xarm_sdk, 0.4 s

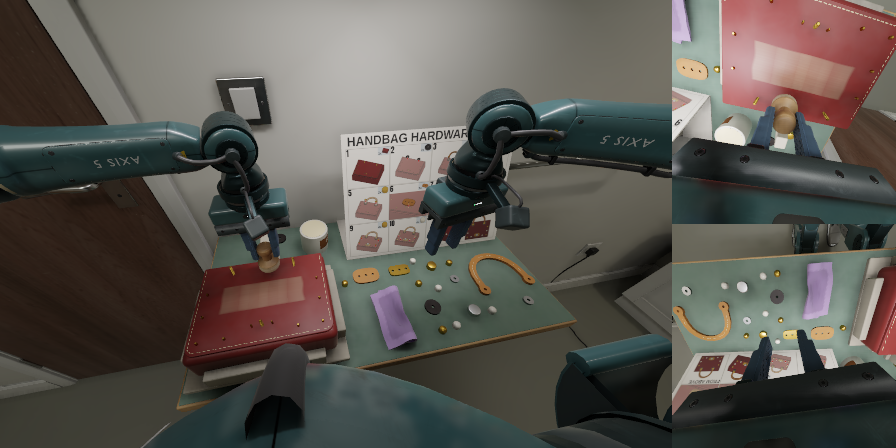R 353 -249 173, -1 0 -100, -18 98 0, 35. L 415 65 147, 0 -1 -100, -2 100 -1, 26. Base. Head -10 43. Camera 111 -14 482, 72 -13 -68, -18 -98 0
right.set_servo_cartesian([353.3, -249.1, 173.0, -180.0, -0.4, -169.3])
right.set_gripper_position(273)
left.set_servo_cartesian([415.3, 64.9, 146.9, -179.4, 0.1, -179.0])
left.set_gripper_position(203)
base.move(0.0, 0.0, 0.0)
head.move(-10.1, 43.0)

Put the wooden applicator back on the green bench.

right.set_servo_cartesian([353.4, -249.2, 173.0, -180.0, -0.4, -169.3])
left.set_servo_cartesian([481.9, 135.4, 144.0, -179.9, 0.2, -179.5])
left.set_gripper_position(0)
base.move(-0.1, -0.1, 0.0)
